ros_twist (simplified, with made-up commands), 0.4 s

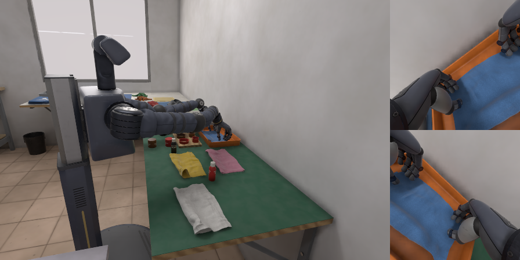R 732 47 33, -1 5 -100, 100 -9 -1, 22, tips 15 28 125, 21 66 125, 4 66 125, -13 66 121, -28 68 109. L 783 222 34, -1 -4 -100, -96 30 -1, 22, tips 15 -28 124, 21 -66 125, 4 -65 125, -13 -67 121, -27 -68 109. Base. Camera -90 -931 522, 50 80 -33, 85 -52 3

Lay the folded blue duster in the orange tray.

right_twist: {linear: {x: 0.006, y: 0.000, z: -0.004}, angular: {x: 0.00, y: 0.01, z: 0.00}}
right_gripper: {position: 0.023}
right_thumb: {thumb_x: 0.000, thumb_y: 0.000, thumb_z: 0.000}
right_index: {index_x: 0.000, index_y: 0.000, index_z: 0.000}
right_middle: {middle_x: 0.000, middle_y: 0.000, middle_z: 0.000}
right_ring: {ring_x: 0.000, ring_y: 0.000, ring_z: 0.000}
right_little: {little_x: 0.000, little_y: 0.000, little_z: 0.000}
left_twist: {linear: {x: 0.006, y: 0.000, z: -0.005}, angular: {x: 0.00, y: 0.01, z: 0.00}}
left_gripper: {position: 0.023}
left_thumb: {thumb_x: 0.000, thumb_y: 0.000, thumb_z: 0.000}
left_index: {index_x: 0.000, index_y: 0.000, index_z: 0.000}
left_middle: {middle_x: 0.000, middle_y: 0.000, middle_z: 0.000}
left_ring: {ring_x: 0.000, ring_y: 0.000, ring_z: 0.000}
left_little: {little_x: 0.000, little_y: 0.000, little_z: 0.000}
cmd_vel: {linear: {x: 0.060, y: 0.000}, angular: {z: 0.000}}
